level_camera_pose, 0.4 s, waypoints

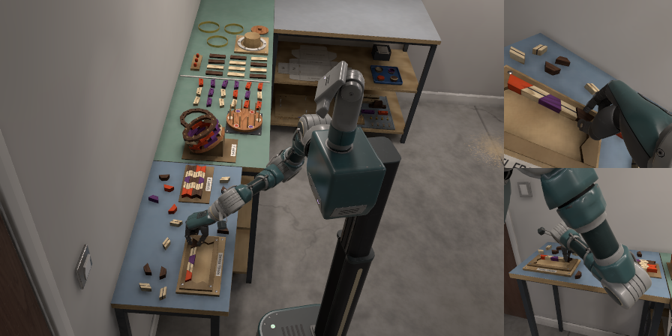R -131 1395 1140, -11 98 -15, -99 -10 7, 7, tips 17 31 124, 16 59 126, 7 45 62, -10 43 56, -22 42 51. Base. Camera 1433, 4 67 74, 100 -5 0
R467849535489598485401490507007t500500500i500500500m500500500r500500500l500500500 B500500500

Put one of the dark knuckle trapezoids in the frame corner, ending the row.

R467849535489598486401489502007t500499500i500501500
